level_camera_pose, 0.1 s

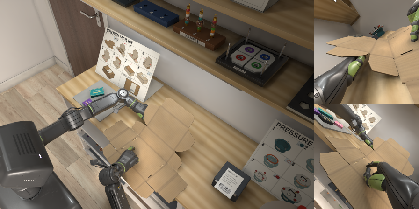R -133 1086 581, 12 95 27, 46 -30 84, 0, tips 33 78 95, 29 111 121, 5 41 64, -10 38 59, -22 37 54. L -37 1091 805, 41 87 -29, -77 49 40, 29, tips 55 -104 74, 27 -143 96, 5 -153 102, -18 -145 97, -40 -123 85. Base. Camera 1876, 0 75 66, 100 0 0
R467772395512595527546470584000t500500500i500500500m500500500r500500500l500500500 L491773451541587471423549540029t500500500i500500500m500500500r500500500l500500500 B500500500

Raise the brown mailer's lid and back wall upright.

R466775394511597522545475586000t500500501i498479506 L490769451539589477428545553030t502500499i500499500l500501501
